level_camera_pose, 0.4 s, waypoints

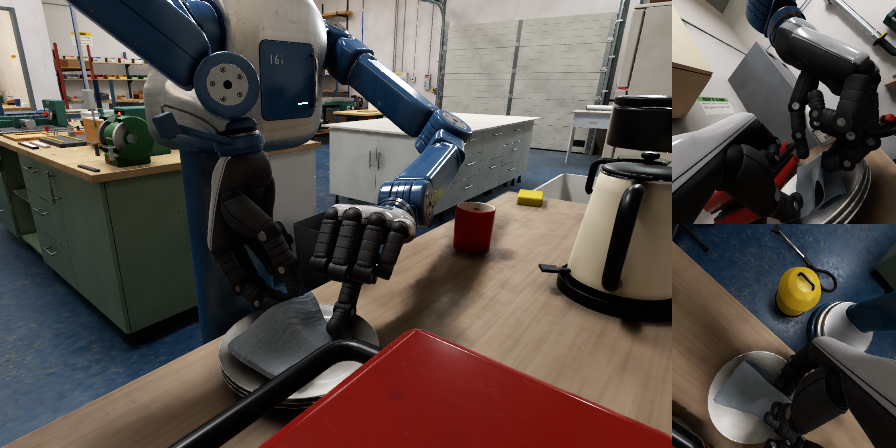R -68 266 495, 62 67 -42, -53 74 41, 20, tips 21 46 176, 34 87 178, 9 88 178, -14 57 94, -30 56 85. L -11 268 451, -32 67 -67, 29 74 60, 15, tips 20 -22 177, 30 -60 90, 8 -57 91, -14 -53 83, -32 -54 78. Camera 344, 0 32 95, 100 0 0
R483567374562567458447574541020t500500500i500500500m500500500r500500500l500500500 L497567363468567433529574560015t500500500i500500500m500500500r500500500l500500500

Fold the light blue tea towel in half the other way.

R477559376561567458447574541021t500499500 L497567363468567433529574560017t500502500i500501501r500500501l501500500
